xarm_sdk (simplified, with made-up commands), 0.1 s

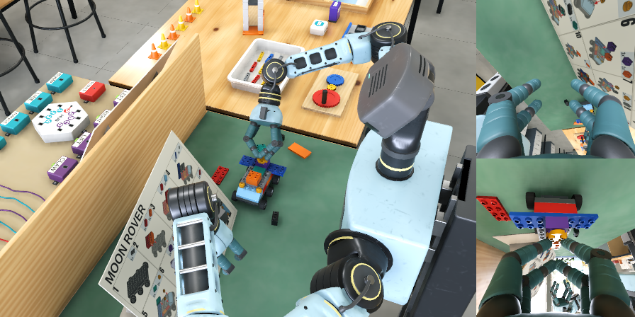R 392 -196 1009, -10 70 -71, -99 -9 5, 12, tips 18 -12 129, 19 15 131, -19 5 127, -19 -5 127. L 331 184 1095, -8 -25 -97, 95 -32 1, 43, tips 19 30 131, 19 -29 131, -19 -30 131, -19 30 131. Base. Camera 39 718 1973, 29 -64 -71, -92 -39 -3
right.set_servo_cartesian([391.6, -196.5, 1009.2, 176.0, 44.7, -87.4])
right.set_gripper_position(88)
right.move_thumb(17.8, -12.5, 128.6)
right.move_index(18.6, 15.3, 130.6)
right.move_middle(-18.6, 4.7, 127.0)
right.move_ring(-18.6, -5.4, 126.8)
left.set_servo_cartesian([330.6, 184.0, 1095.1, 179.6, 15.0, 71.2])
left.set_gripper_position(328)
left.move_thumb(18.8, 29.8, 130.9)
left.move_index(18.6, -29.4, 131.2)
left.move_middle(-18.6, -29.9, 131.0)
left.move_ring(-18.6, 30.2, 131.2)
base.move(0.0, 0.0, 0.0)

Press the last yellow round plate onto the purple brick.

right.set_servo_cartesian([391.2, -194.2, 998.9, 175.8, 44.8, -87.6])
right.set_gripper_position(0)
right.move_thumb(18.5, 7.0, 118.9)
right.move_index(18.6, -18.3, 111.0)
right.move_middle(-18.6, -16.9, 112.2)
right.move_ring(-18.6, 16.2, 112.1)
left.set_servo_cartesian([331.3, 183.9, 1094.6, 179.6, 15.0, 71.2])
left.set_gripper_position(331)
left.move_thumb(18.8, 30.0, 130.9)
left.move_index(18.6, -29.2, 131.1)
left.move_middle(-18.6, -29.3, 131.1)
left.move_ring(-18.6, 30.5, 131.3)
